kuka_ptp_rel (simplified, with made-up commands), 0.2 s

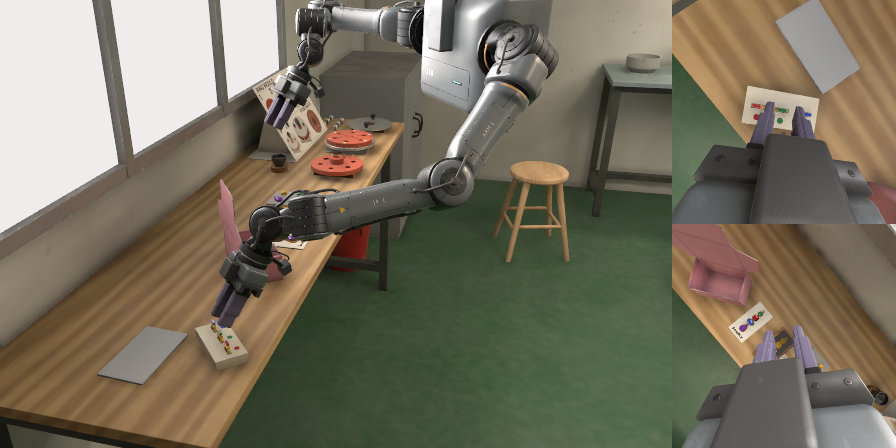R joints 90 67 -85 136 -75 -25 130, 459 -251 293, 55 10 -83, 38 -91 15, 28. L joints 42 19 -23 53 -30 -52 51, 739 300 75, 54 6 -84, 12 -99 0, 28. Torso joints 496. Base. Camera 916 1377 767, -33 -85 -42, -93 37 -1

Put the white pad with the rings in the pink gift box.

R: PTP_REL {A1 0.03, A2 0.05, A3 0.03, A4 -0.12, A5 0.03, A6 0.05, A7 -0.18}
L: PTP_REL {A1 0.55, A2 -0.48, A3 -0.57, A4 -1.48, A5 0.90, A6 0.78, A7 -0.54}
